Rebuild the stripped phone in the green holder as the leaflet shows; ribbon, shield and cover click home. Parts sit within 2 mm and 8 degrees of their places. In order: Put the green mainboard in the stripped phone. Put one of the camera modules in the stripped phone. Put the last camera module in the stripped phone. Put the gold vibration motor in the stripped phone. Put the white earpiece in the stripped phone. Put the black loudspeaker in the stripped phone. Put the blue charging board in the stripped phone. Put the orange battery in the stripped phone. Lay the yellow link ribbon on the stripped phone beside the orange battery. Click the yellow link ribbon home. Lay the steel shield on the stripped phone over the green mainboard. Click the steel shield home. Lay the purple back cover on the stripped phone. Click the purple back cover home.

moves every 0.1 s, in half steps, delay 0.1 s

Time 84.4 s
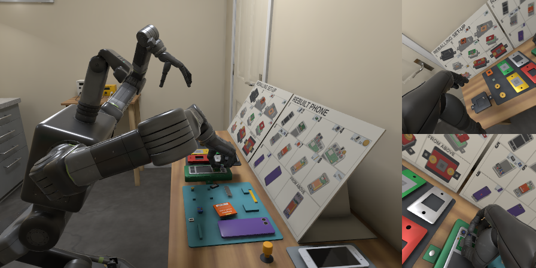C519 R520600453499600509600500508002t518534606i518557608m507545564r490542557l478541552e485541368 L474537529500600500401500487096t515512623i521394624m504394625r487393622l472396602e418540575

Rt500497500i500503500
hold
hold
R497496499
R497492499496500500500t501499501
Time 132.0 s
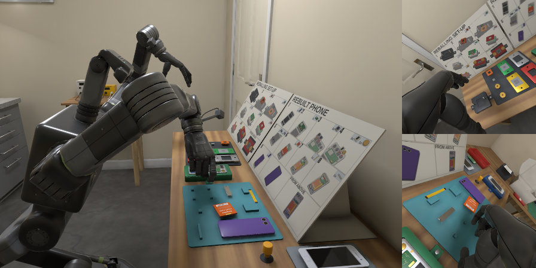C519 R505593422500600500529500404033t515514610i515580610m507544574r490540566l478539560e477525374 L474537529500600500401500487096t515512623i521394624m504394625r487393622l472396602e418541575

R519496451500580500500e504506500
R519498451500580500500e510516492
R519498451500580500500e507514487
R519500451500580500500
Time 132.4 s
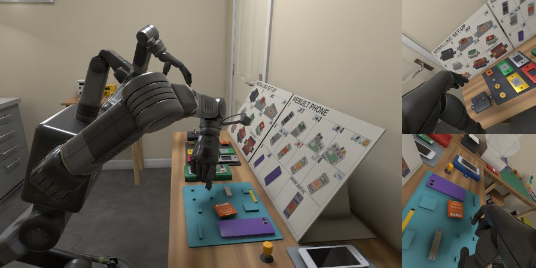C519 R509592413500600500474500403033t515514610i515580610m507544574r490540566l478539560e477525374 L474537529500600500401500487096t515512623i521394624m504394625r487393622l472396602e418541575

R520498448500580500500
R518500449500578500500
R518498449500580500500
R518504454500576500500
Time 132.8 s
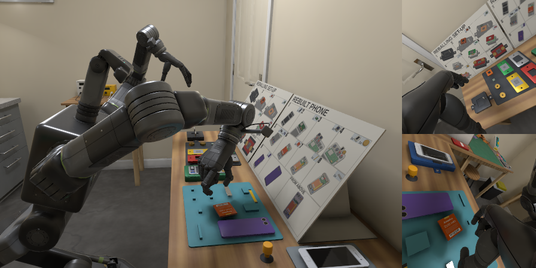C519 R513592403500600500427500432033t515514610i515580610m507544574r490540566l478539560e478529370 L474537529500600500401500487096t515512623i521394624m504394625r487393622l472396602e418541575

R516516459500566500500
R511526469500550500500
R504530482500526500500
R501526493499510498500
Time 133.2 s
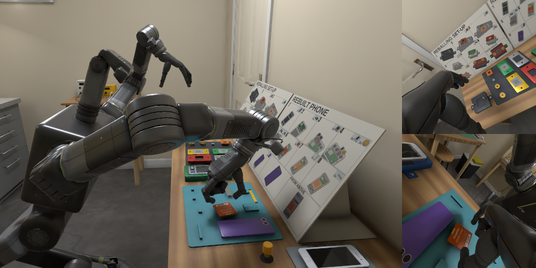C519 R517596396500600500405500468033t515514610i515580610m507544574r490540566l478539560e479534364 L474537529500600500401500487096t515512623i521394624m504394625r487393622l472396602e418541575

hold
hold
hold
hold
hold
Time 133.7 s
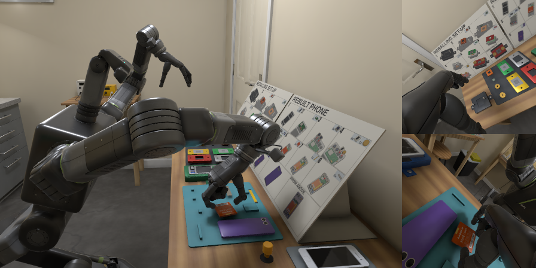C519 R517599396500600500405500469033t515514610i515580610m507544574r490540566l478539560e480535363 L474537529500600500401500487096t515512623i521394624m504394625r487393622l472396602e418541575

R499502498
R499506498
R499510498
R499510498
R499510498
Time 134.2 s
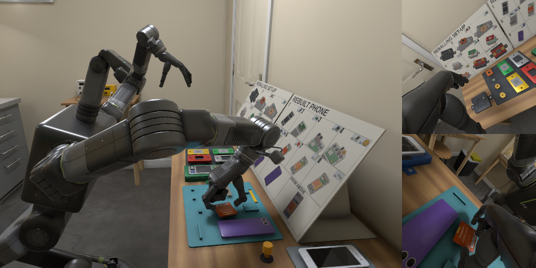C519 R517601396500600500405500469033t515514610i515580610m507544574r490540566l478539560e480536363 L474537529500600500401500487096t515512623i521394624m504394625r487393622l472396602e418541575

R497508499
R497506499
hold
hold
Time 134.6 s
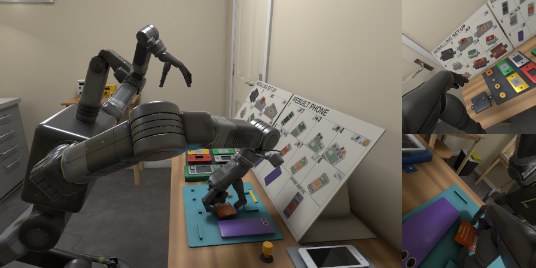C519 R517602396500600500405500469033t515514610i515580610m507544574r490540566l478539560e481537363 L474537529500600500401500487096t515512623i521394624m504394625r487393622l472396602e418541575

hold
Rt501503497i501497497
Rt501504497i501495497
Rt501505497
Rt500504499i500496500
Rt500504500i500495500
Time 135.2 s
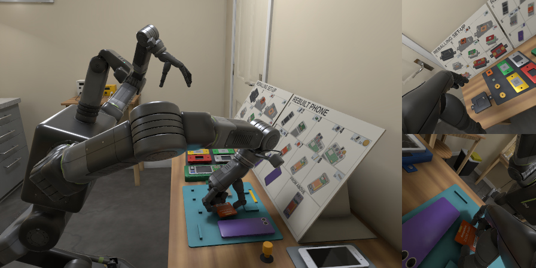C519 R517602396500600500405500469028t516517607i516576607m507544574r490540566l478539560e481537363 L474537529500600500401500487096t515512623i521394624m504394625r487393622l472396602e418541575

Rt500502500i500498500m500500499
Rt500504499i501496498m500500497r500500497l501500497
Rt500505499i501495498
Rt500506499i501494498m500500497r500500497
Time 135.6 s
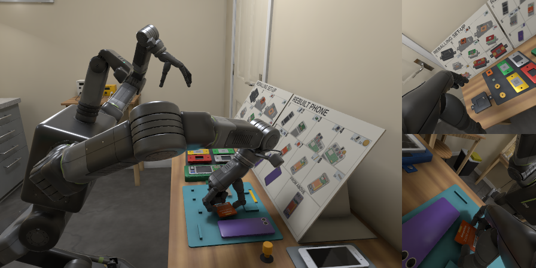C519 R517602396500600500405500469027t516518607i516575608m507544573r490540565l479539559e481537363 L474537529500600500401500487096t515512623i521394624m504394625r487393622l472396602e418541575

Rm500500497r500500497l501501497
hold
Rm500500497r500500497
Rm500500497r500501497l500500498
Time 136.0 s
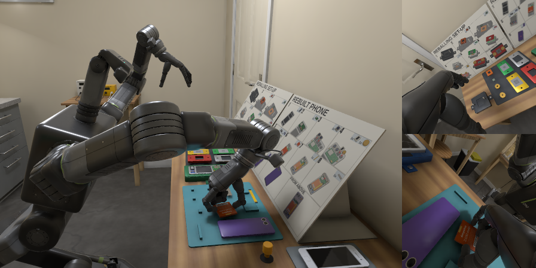C519 R517602396500600500405500469027t516518607i516576608m507544569r490540561l479540555e481537363 L474537529500600500401500487096t515512623i521394624m504394625r487393622l472396602e418541575

hold
Rm500500497r500501497l500500498
hold
Rm500500497r500501498l500501498
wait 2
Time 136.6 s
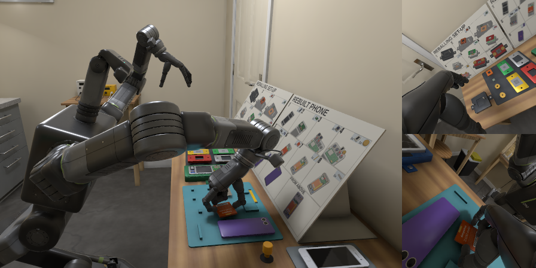C519 R517602396500600500405500469027t516518607i516576608m507544564r490542557l479540552e481537363 L474537529500600500401500487096t515512623i521394624m504394625r487393622l472396602e418541575

R498484501m500501499r499501499l500501499
R497470504500496500500
R493452520502484499500
R488446541503470501500
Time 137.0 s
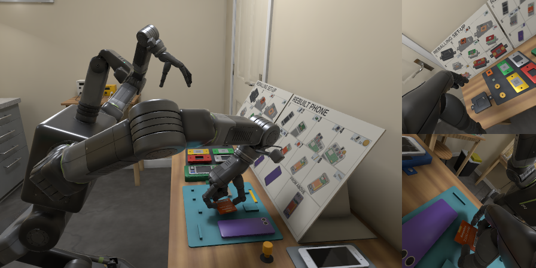C519 R517599396500600500405500468027t516518607i516576608m507545563r490543556l478542551e480536363 L474537529500600500401500487096t515512623i521394624m504394625r487393622l472396602e418541575

R481458570503452501500
R476482590503438501500e510478568
R474496603504428500500
R474498603504428500500
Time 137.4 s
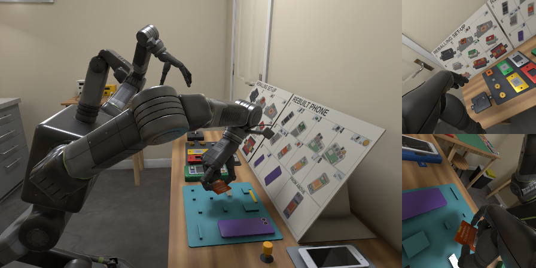C519 R513593411499600502423501437027t516518607i516576608m507545563r490543556l478542551e481531372 L474537529500600500401500487096t515512623i521394624m504394625r487393622l472396602e418541575

R473498601504428500500
R473498601504428500500
R473498601504426503500e503494580
R474500599504430503500e498494576
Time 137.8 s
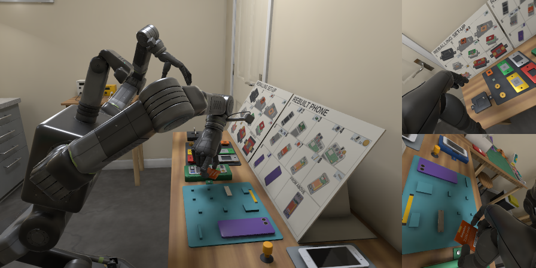C519 R508592432498600504463503407027t516518607i516576608m507545563r490543556l478542551e482529386 L474537529500600500401500487096t515512623i521394624m504394625r487393622l472396602e418541575

R476504590504436503500
R481510574503446501500
R488520545503464501500
R492524523503482501500
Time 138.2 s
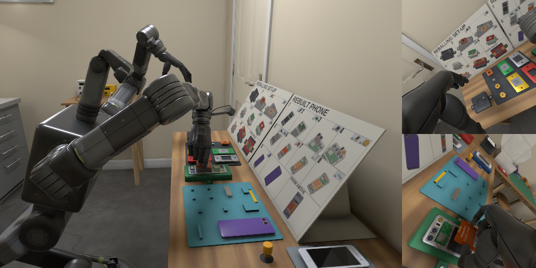C519 R503594449494600503504503400027t516518607i516576608m507545563r490543556l478542551e481529400 L474537529500600500401500487096t515512623i521394624m504394625r487393622l472396602e418540575

R498516505
hold
R499498498
hold
hold
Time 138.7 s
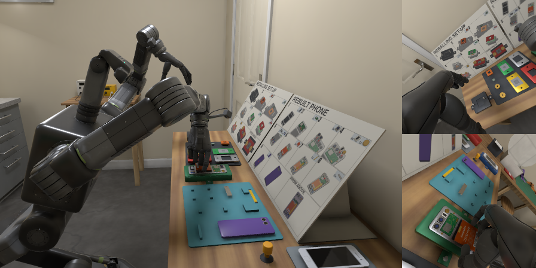C519 R503597451494600504508504400027t516518607i516576608m507545563r490543556l478542551e482530402 L474537529500600500401500487096t515512623i521394624m504394625r487393622l472396602e418540575

R498500496498500496500
R498504496496500489500
R497508499496500489500
R497508499
R499504498499500498500
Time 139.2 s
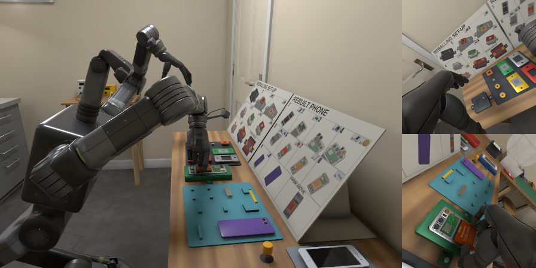C519 R503598451499600502509502400027t516518607i516576608m507545563r489543556l478542551e482530403 L474537529500600500401500487096t515512623i521394624m504394625r487393622l472396602e418540575

R502500495
R502498495
R502498495
R501500497499500498500
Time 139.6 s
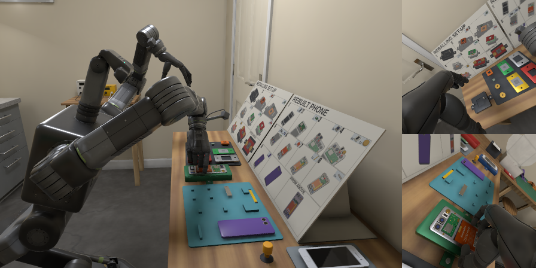C519 R503599451500600501509501400027t516518607i516576608m507545563r489543556l478542551e482530403 L474537529500600500401500487096t515512623i521394624m504394625r487393622l472396602e418540575

R499500498499500494500
R497500499498500492500
hold
hold
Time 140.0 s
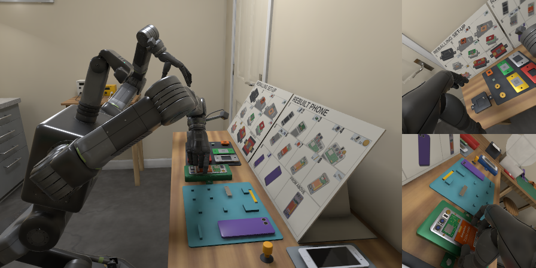C519 R504600451503600501509500400027t516518607i516576608m507545563r489543556l478542551e482530404 L474537529500600500401500487096t515512623i521394624m504394625r487393622l472396602e418540575

hold
hold
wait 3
Rt500503499i500497499
R498496496t501500500i500499500
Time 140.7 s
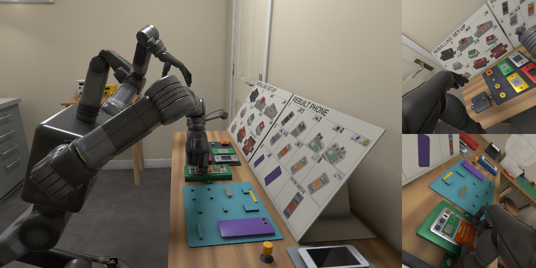C519 R504600451504600500509500400027t516518607i516576608m507545563r489543556l478542551e482530404 L474537529500600500401500487096t515512623i521394624m504394625r487393622l472396602e418540575

Rt500499500i500501500
Rt499498500i500502500
Rt499497501i500503500
Rm500499505r500500503l500498504
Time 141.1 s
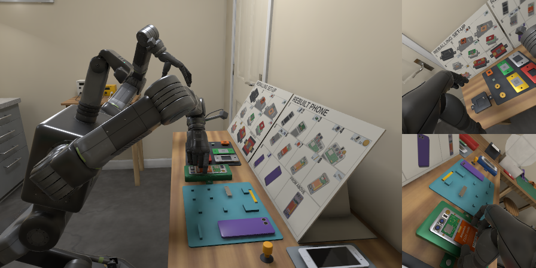C519 R504599450504600500509500400028t516517607i516576608m507545563r490543556l478542551e481530404 L474537529500600500401500487096t515512623i521394624m504394625r487393622l472396602e418540575

Rm500499506r500499504l500499503
Rm500500506r500498507l501498506
Rm500500506
R499496498r500499505l501499504
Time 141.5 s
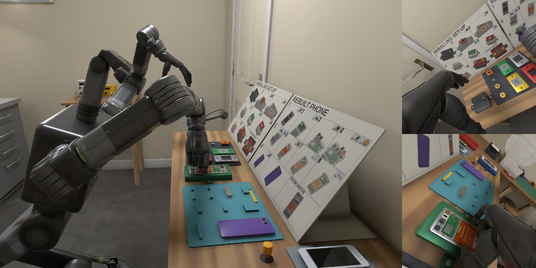C519 R504599450504600500509500400031t516515608i516578608m507544568r490541560l478540554e481530404 L474537529500600500401500487096t515512623i521394624m504394625r487393622l472396602e418540575

R499492498501500502500r500500502
R499488498499500507500m500500502r500500502
R499488498t500500499l500500501
R497492499500500504500
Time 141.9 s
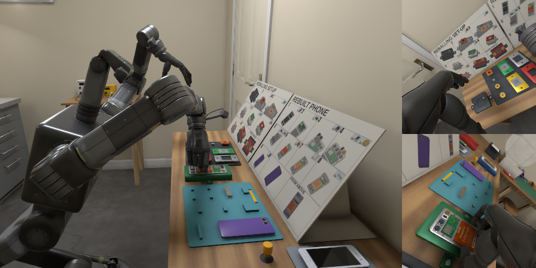C519 R504598450502600500509500400031t516515608i516578608m507544573r490541564l479539558e481530404 L474537529500600500401500487096t515512623i521394624m504394625r487393622l472396602e418540575

Rr500500501
hold
hold
R501484497t500506499i500495500m500500501
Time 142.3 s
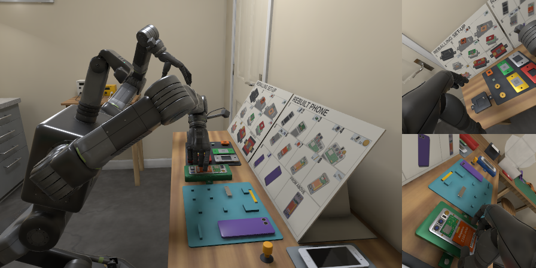C519 R503597451500600500509500400031t516515607i516578608m507544574r490540566l478539559e482530404 L474537529500600500401500487096t515512623i521394624m504394625r487393622l472396602e418540575

R505472493499494498500t501511499i501489500
R520470478499474498500t501512499i501488500e491482475
R537480459500450500500t502510500i502488500e494484451
R552488442500432500500i501495500
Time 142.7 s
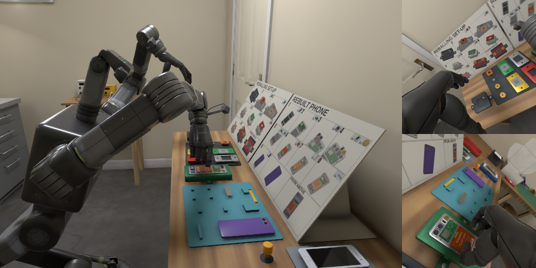C519 R506593448500600500520500402015t517526606i517568608m507544574r490540566l478539559e481528402 L474537529500600500401500487096t515512623i521394624m504394625r487393622l472396602e418540575

R561494432497420499500i501496500
R565498431499416498500t500503500i500498500
R565498431499414498500t499500498i501492497m500500499r500500499
R565498431498414496500t500498500i500499500m499500500r500500501e481520378
